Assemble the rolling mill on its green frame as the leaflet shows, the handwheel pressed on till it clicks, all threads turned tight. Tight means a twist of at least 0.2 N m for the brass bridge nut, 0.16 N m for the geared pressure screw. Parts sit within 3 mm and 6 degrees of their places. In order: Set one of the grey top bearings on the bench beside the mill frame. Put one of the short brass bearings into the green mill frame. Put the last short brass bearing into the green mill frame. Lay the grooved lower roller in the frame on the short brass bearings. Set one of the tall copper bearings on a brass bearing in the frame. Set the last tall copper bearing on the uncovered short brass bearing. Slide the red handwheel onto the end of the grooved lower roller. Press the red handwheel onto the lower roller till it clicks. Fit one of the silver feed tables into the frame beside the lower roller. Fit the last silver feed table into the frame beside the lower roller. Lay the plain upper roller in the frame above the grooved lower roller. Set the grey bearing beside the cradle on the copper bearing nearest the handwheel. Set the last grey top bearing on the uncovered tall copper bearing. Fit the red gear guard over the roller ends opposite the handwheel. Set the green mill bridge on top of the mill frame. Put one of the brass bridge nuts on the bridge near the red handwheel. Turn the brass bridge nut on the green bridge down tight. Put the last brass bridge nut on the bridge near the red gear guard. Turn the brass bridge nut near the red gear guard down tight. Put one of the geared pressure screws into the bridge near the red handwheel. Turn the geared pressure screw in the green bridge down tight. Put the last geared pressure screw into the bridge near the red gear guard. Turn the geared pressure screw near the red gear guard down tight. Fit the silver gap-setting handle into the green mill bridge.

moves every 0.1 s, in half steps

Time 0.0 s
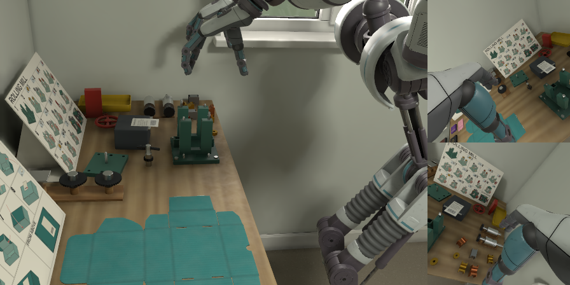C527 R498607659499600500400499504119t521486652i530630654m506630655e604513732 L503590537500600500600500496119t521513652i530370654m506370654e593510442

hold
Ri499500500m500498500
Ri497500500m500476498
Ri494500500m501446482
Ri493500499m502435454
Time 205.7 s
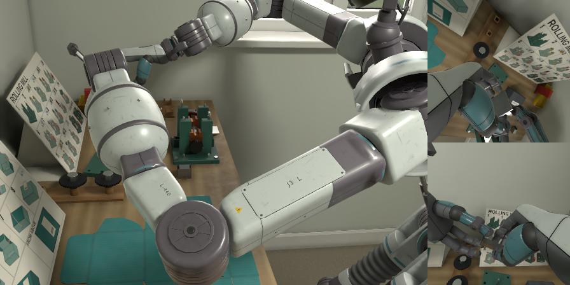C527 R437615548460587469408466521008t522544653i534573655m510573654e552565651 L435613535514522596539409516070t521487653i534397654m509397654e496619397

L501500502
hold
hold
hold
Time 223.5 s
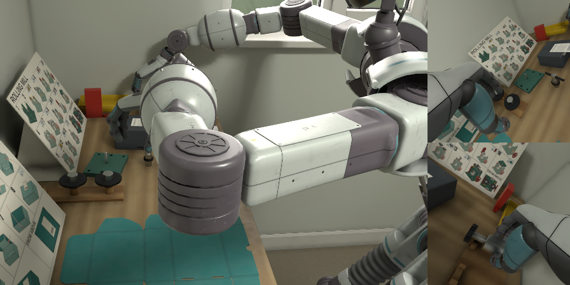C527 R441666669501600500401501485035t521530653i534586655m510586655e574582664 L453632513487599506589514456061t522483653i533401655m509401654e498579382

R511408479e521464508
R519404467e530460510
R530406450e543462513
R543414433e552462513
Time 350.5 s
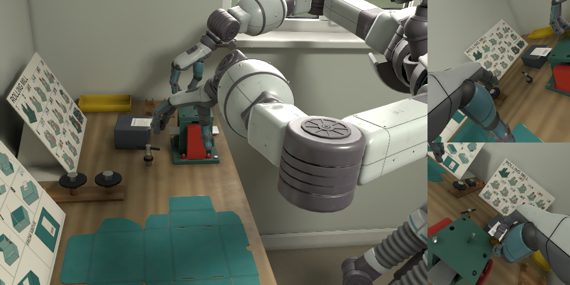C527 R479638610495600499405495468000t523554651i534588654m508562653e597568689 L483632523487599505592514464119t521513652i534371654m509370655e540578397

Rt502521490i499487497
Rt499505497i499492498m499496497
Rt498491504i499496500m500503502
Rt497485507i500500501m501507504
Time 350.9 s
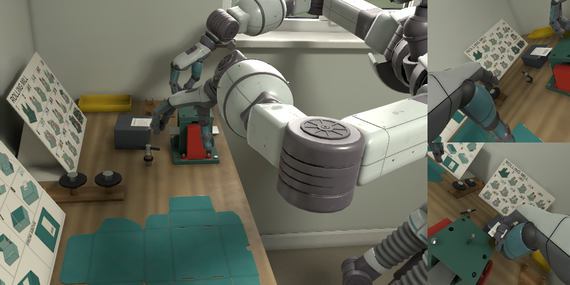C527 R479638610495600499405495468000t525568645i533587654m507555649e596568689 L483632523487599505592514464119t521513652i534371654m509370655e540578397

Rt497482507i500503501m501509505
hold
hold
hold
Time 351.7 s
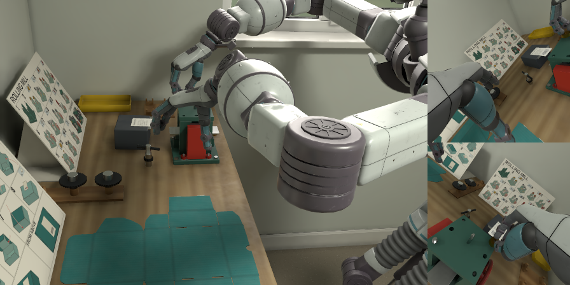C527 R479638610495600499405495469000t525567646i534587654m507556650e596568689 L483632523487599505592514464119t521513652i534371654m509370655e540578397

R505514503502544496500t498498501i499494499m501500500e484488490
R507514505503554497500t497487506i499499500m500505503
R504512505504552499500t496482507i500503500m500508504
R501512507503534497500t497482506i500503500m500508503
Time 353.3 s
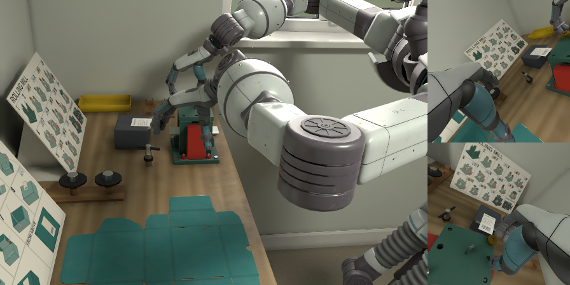C527 R479639610496600501401496510048t522524653i534594655m509591654e591567686 L483632523487599505592514464119t521513652i534371654m509370655e540577397

Ri500499500
hold
R499500498500498500500
R495502491500480500500
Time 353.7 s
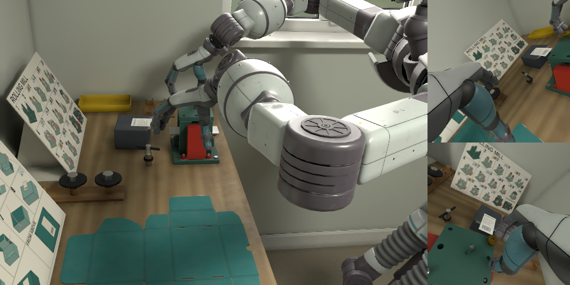C527 R479639610496600501400496507050t521523653i534593655m509593654e591567686 L483632523487599505592514464119t521513652i534371654m509370655e540577397

R488504484500458500500t500502500i500499500m500499500
R486506481499448498500t500504500i500496500m500497500e501498502
R486506481497446500500t500507499e495498497
R489504488498462501500t501518497i499492499m499493499e500500500
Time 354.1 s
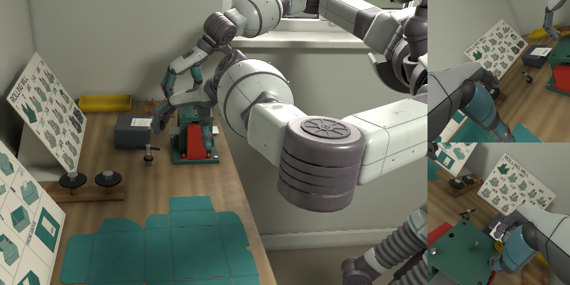C527 R476640606497600500405497470042t521527653i534589655m509590654e591567686 L483632523487599505592514464119t521513652i534371654m509370655e540578397

R495504497498484501500t502527493i498488497m499488496
Rt500497500i500501500m500501500
R500504500t499487502
Rt499488503i501504502m500503503
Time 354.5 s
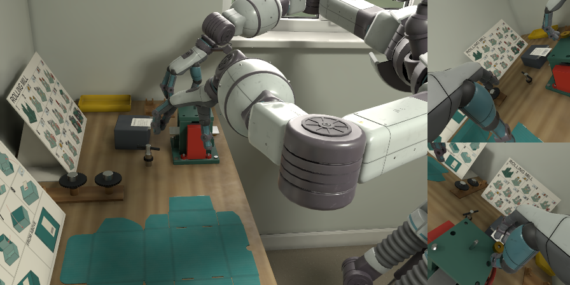C527 R476640606497600500406497467037t521531652i533588654m509588654e591567686 L483632523487599505592514464119t521513652i534371654m509370655e540577397

Rt500498501m500500501
R500502503498502501500t501509499i500495499m500495499
R501502504t502520496i499490498m500491497
Rt503529491i498486496m499486495
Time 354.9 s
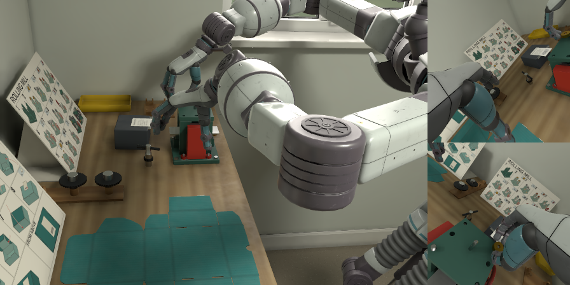C527 R476640606496600499405496468020t522539651i533580653m509581652e591567686 L483632523487599505592514464119t521513652i534371654m509370655e540577397

Rt502525491i499488497m499488496
Rt502524491i499489497m500490497
R499498498500518500500i499488497
R497500497499542498500t503525491i498488497m500490497
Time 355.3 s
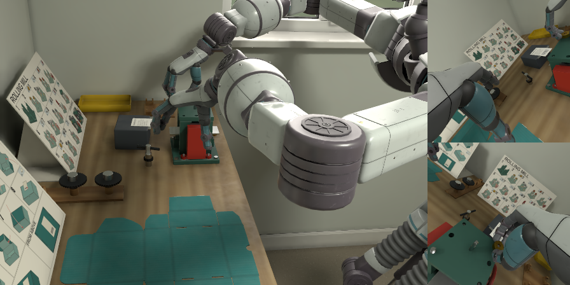C527 R477640606496600499403496477016t522541651i534578653m509578652e592567686 L483632523487599505592514464119t521513652i534371654m509370655e540577397

R497500497500554500500t503526491i498487496m499489496
R497500500501554502500e473490484
R497500500501538502500
hold
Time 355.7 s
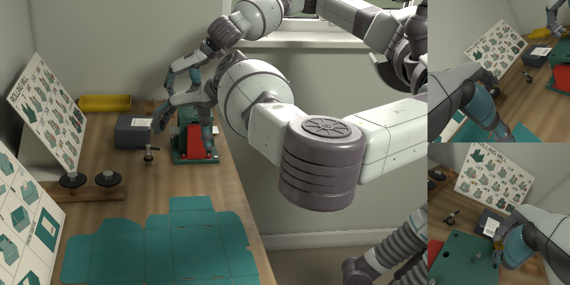C527 R477640606496600500400496508016t520541651i534578653m508577652e587566684 L483632523487599505592514464119t521513652i534371654m509370655e540577397

hold
hold
R496500501502528499500t506527490
R496500498502552499500
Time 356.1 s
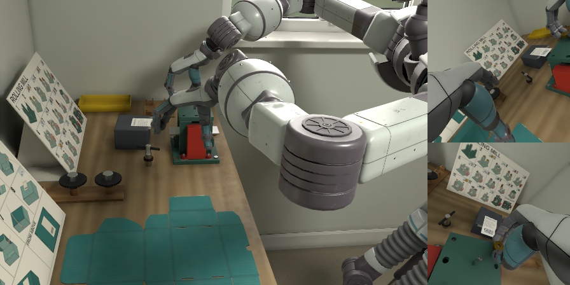C527 R477640606496600500402496522016t520541652i534578653m508577652e585566683 L484632523487599505592514464119t521513652i534371654m509370655e540577397

R496500498501538502500
R494500500501514502500
hold
hold
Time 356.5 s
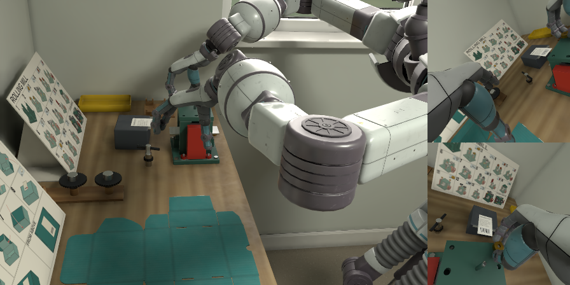C527 R476640605496600501405496532016t520541652i534577653m508577652e582566681 L484632523487599505592514464119t521513652i534371654m509370655e540577397

R496500501502528499500e472490480
R494500500502552499500
R494500500501538502500t508527490i497488496
R497500503501514502500
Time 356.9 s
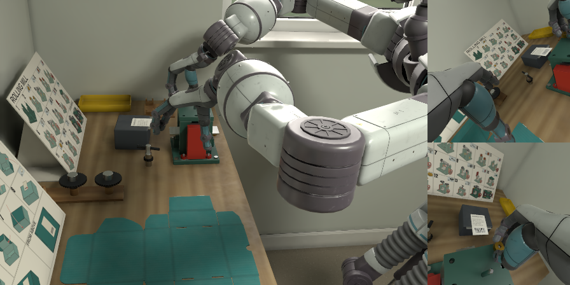C527 R476640605496600502416496554016t519541652i534576653m508578653e576565677 L483632522487599505592514464119t521513652i534371654m509370655e540578397

hold
hold
R495500504502530499500e472488477
R495500504502552499500
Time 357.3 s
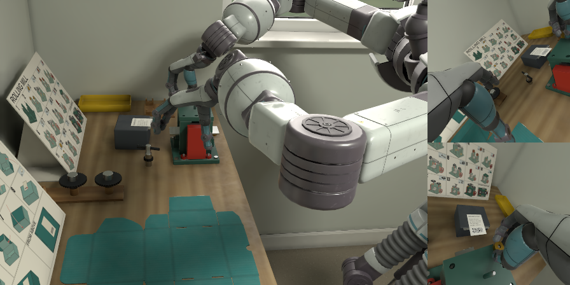C527 R476640605497600502424496565016t520541652i533576653m508578653e573564674 L483631523487599505592514464119t521513652i534371654m509370655e540577397

R495500504502540499500
R498500504
Rt510528490i498490497m500488496
hold
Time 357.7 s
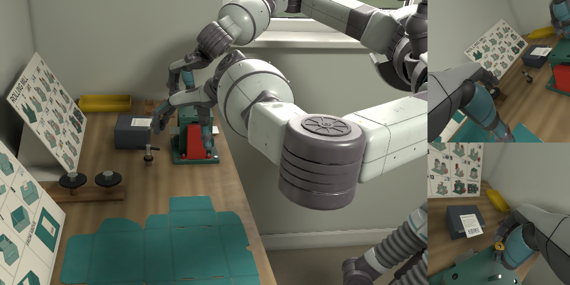C527 R476640605498600502431497573016t519541652i533576653m508578653e569564671 L483632523487599505592514464119t521513652i534371654m509370655e540577397

R500500506501506502500
R500502506500530500500e477496480
R498502507500550500500
R500500506502538499500t510528489i498489496
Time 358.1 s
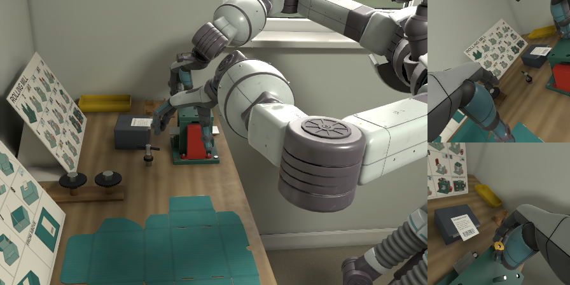C527 R476640605498600503449497586016t519541652i533576653m509578653e564563667 L483632523487599505592514464119t521513652i534371654m509370655e540578397

hold
R500500506
R500500506t512528489
R498500504501508502500
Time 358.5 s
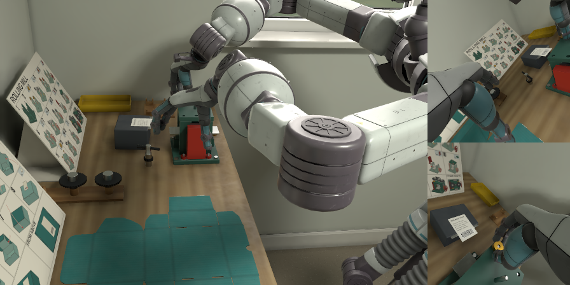C527 R476640605498600503451497587015t519541652i534577653m508577653e563563666 L483632523487599505592514464119t521513652i534371654m509370655e540577397

R495500504500530500500
R494500505502550499500e463502464
R493500504502538499500t513528489i497488496e472496471
Re488496486
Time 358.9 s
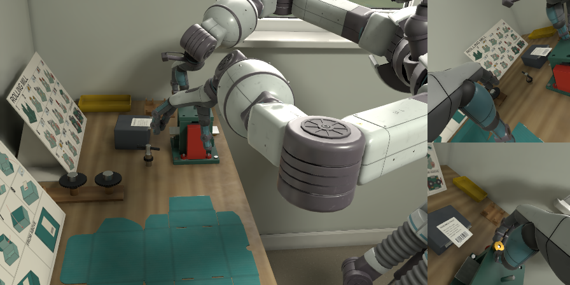C527 R476640605499600503473497596015t517541652i534576653m508577653e558564661 L483632523487599505592514464119t521513652i534371654m509370655e540577397

R497500505t516528489m500489495
hold
R497500505501506502500
R495500504501516502500t517529489
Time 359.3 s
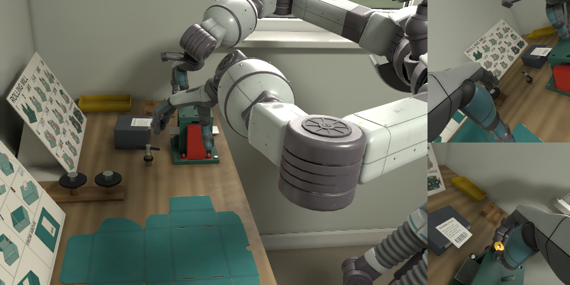C527 R476640605499600504475496597015t517541652i534576653m509577653e557564661 L483632523487599505592514464119t521513652i534371654m509370655e540577397

R494500505500524500500e484494482
R494500505502518499500e487484482
R498500504502508499500e494490490
Rt499522490i498492497m499488494e499500498
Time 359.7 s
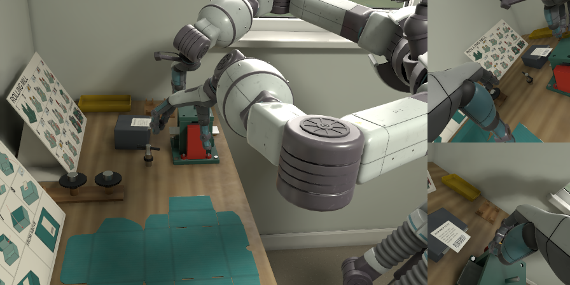C527 R474640606500600504484496599000t538558646i532572652m508576652e555562658 L483632523487599505592514464119t521513652i534371654m509370655e540577397

Rt488513495i499494498m500490496
R504500499t488510496i500491497m500488496
Rt491509497
Rt491502500i500495499m500493497
Rt489487505i500504501m500501500
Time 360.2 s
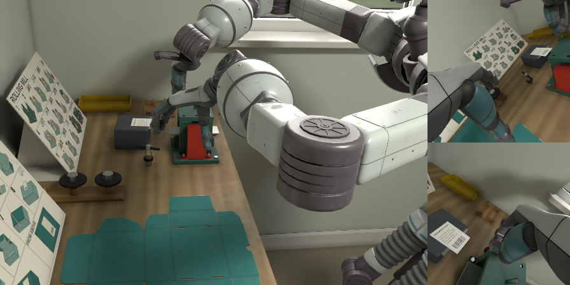C527 R474640606499600504484496599000t538558647i533572652m509575653e555562658 L483632523487599505592514464119t521513652i534371654m509370655e540578397

Rt489476507i500510502m500507501
Rt487474507i501509502m501508502
Rt485471506
Rt484481502m500502500
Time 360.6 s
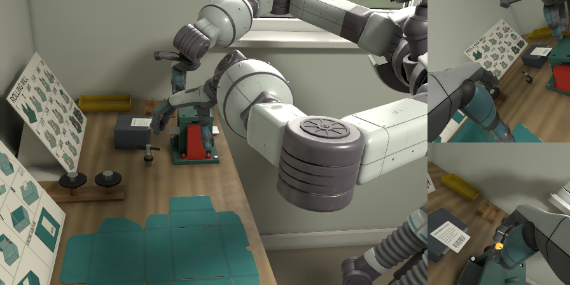C527 R475640605500600504484496599027t527535653i534581655m509582655e555562658 L483632523487599505592514464119t521513652i534371654m509370655e540578397

Rt487489500
R500504503500498500500t491495500i500501500
R503502503500488500500t495495499i500505500m500504500
R507502505500474500500t498494499i500507500m500507500
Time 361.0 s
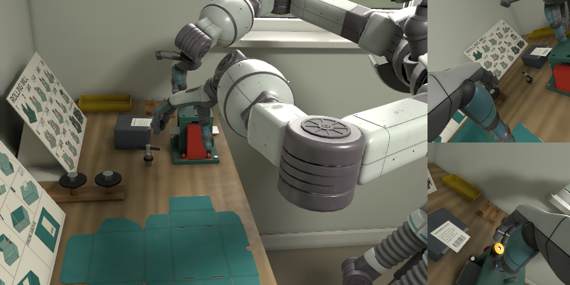C527 R475640606499600503481496598039t515524653i534583655m509584654e556562659 L483632523487599505592514464119t521513652i534371654m509370655e540578397

R505500503500450500500t500495499e539490538
R503500503500426500500t502497500
R503500503498414501500t503501500e570494561
R503500503497412503500t505505501
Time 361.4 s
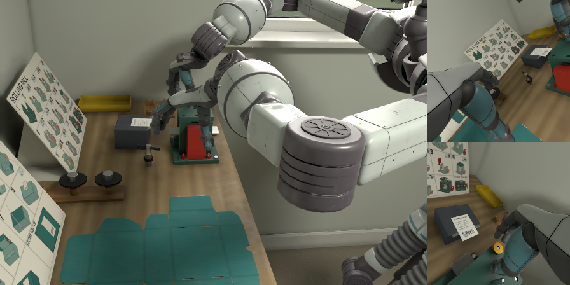C527 R475640606499600503437497577049t517520653i534589655m509590654e567561669 L483632523487599505592514464119t521513652i534371654m509370655e540578397

R501500502497412503500t504506501
R500502500497412503500e580514560
R500500500497414503500t501503500
R501500502497414503500t500502500
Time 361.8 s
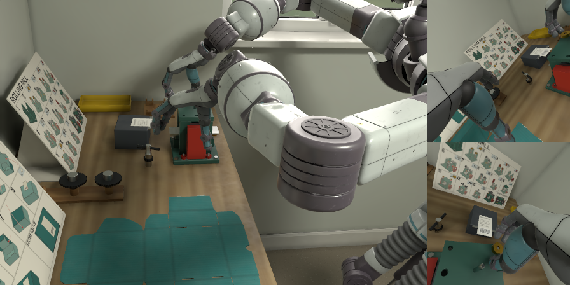C527 R476640606497600502403497523042t522526653i534589655m509590654e582563681 L483632523487599505592514464119t521513652i534371654m509370655e540578397

R500502503496422501500e553504533
R501502504496432501500e536492519
R500500503497444503500
R498500501497470503500
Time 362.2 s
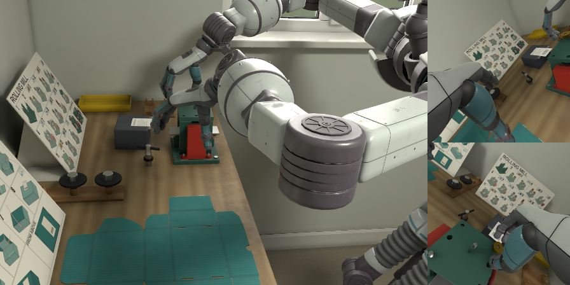C527 R476640606497600500404497471041t522527653i534589655m509590654e590563685 L483632523487599505592514464119t521513652i534371654m509370655e540577397

Rt499499500
hold
hold
Rt500503500i500497500m500498500
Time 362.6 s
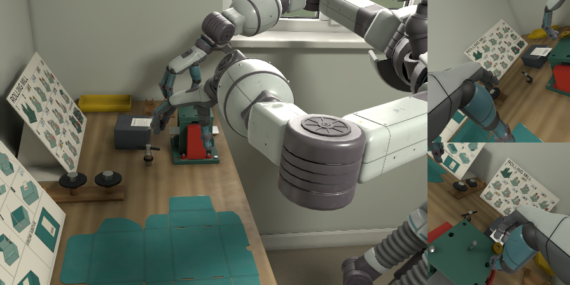C527 R476640606496600499405496468042t521527653i534589655m509590654e591564685 L483632523487599505592514464119t521513652i534371654m509370655e540577397

R502502499i500498500m500499500
Rt501514497i499493498m500494498
Rt502525494i498488497m500489497
Rt503531490i498485496m499485495
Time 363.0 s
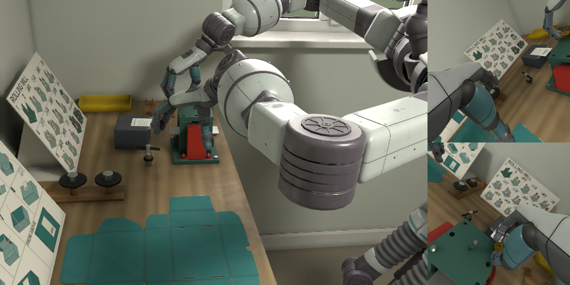C527 R476640606496600499405496468020t522539651i533579653m509580652e591564685 L483632523487599505592514464119t521513652i534371654m509370655e540577397

Rm499490497
Rt502524491i499488497m500492498
R494498500500504500500t502524492m500492498
R496498498500522500500t502525491i499487496m500491497
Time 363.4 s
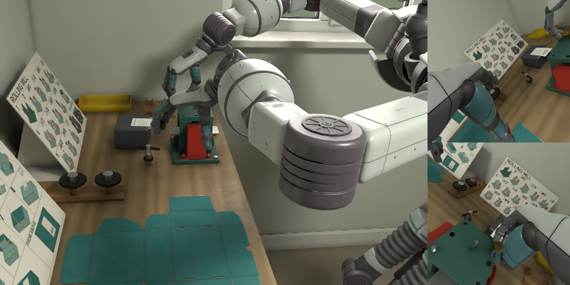C527 R476640606496600499404496471017t522541652i533578653m509578652e591564686 L483632523487599505592514464119t521513652i534371654m509370655e540577397

R497500500500544500500i498488497e486492491
R497500500500554500500t504527490i498487497m500490497
R496498501501552502500
R494498502501532502500
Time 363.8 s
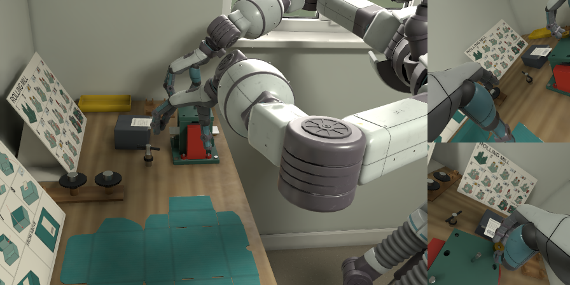C527 R476640605496600499400496506016t516541651i533575653m509579653e588563684 L483632523487599505592514464119t521513652i534371654m509370655e540577397

R495500504503512500500t509527490m499488495
hold
Rt511528490
R495500504500506500500
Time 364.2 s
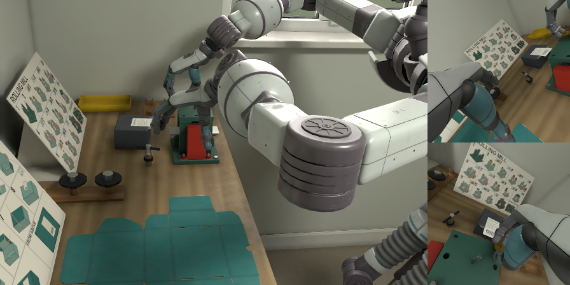C527 R476640605496600500400496508016t517541651i534575654m509578653e586563683 L483632523487599505592514464119t521513652i534371654m509370655e540577397

R497500505500530500500e480490486
R498500507502550499500t512528490
R497500505502538499500
R497500505t514527490i497487495
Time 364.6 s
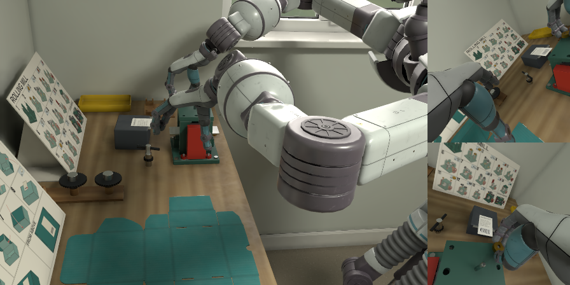C527 R476640605496600501405496532015t515541651i534576654m509577652e582562680 L483632522487599505592514464119t521513652i534371654m509370655e540577397

hold
hold
Rt508514496i498494498m500495498
Rt499500500i499500500m500500501
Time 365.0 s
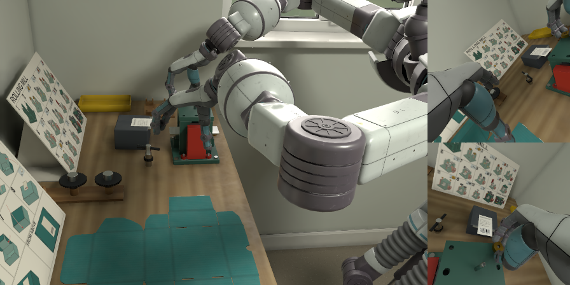C527 R476640605496600501405496532015t515541651i535576654m509577652e582562680 L483632523487599505592514464119t521513652i534371654m509370655e540577397

R497498505m500501500
Rt501500500i500501500
Rt501500500m500502500
R501500502i500501500m500502500
Rt500496499i500505500m500505500
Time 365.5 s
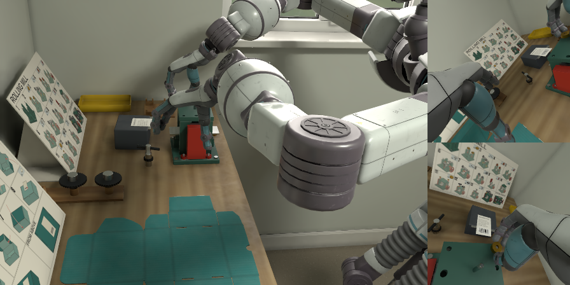C527 R476640606496600501406496533020t515538652i535578654m509579653e582561680 L483632523487599505592514464119t521513652i534371654m509370655e540577397

Rt503491500i499509500m500508501
Rt505491501
Rt504495501
Rt503499501i500501500m500501501
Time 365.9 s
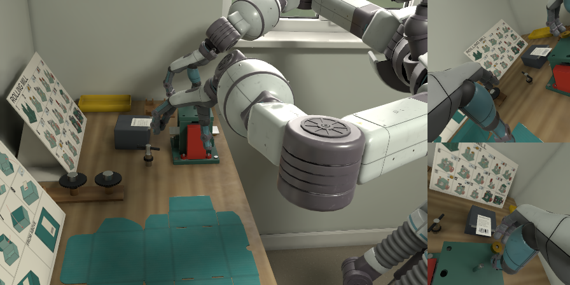C527 R476640606496600501406496533037t520529652i534587654m509586654e582561680 L483632523487599505592514464119t521513652i534371654m509370655e540577397

R500498500
hold
hold
hold
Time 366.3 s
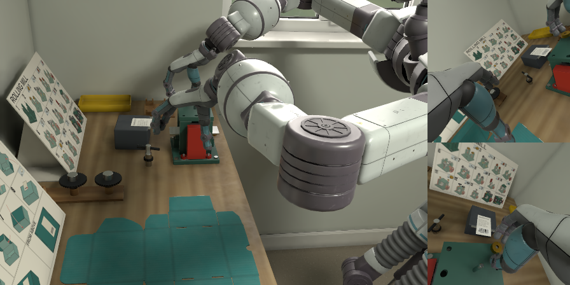C527 R476640606496600501406496533037t521529653i534587654m509587654e582561680 L483632523487599505592514464119t521513652i534371654m509370655e540577397

R500484500
R500466500e503484497
R500452500e506476498
R507446502t500498500i500502500m500502500e513478502
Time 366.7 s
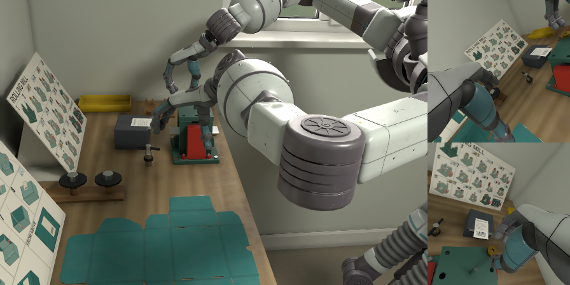C527 R476632606496600501406496533037t521529653i534587654m509587654e583558680 L483632523487599505592514464119t521513652i534371654m509370655e540577397

R530460519t500497500e538488520
R554480538500502500500m500502500
R576508553500506500500
R583522558500506500500
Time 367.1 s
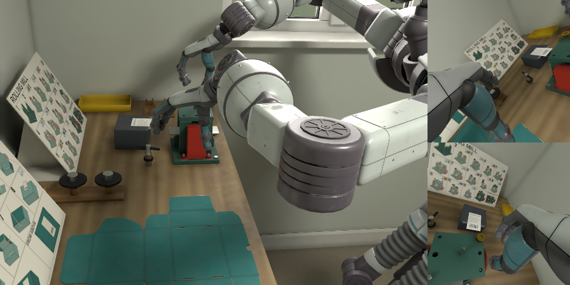C527 R489629615496600501407495535042t521527653i534589654m509589654e595559686 L483632523487599505592514464119t521513652i534371654m509370655e540578397

R580550555499508498500e578538538
R571570547500510497500e567536531
R553584533500508497500e545536521
R535590522500508497500
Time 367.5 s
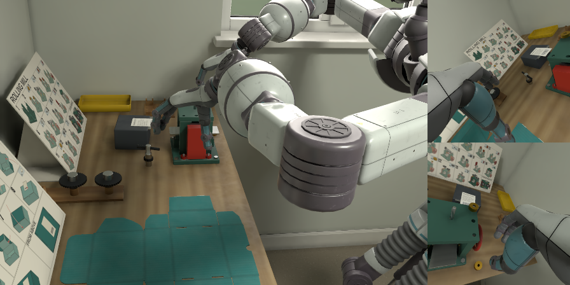C527 R503645624496600501409496541042t521527653i534589654m509589654e610568693 L483632523487599505592514464119t521513652i534371654m509370655e540578397

R523586514
R514580509500504500500
R507566505e490516498
R504556502500502500500
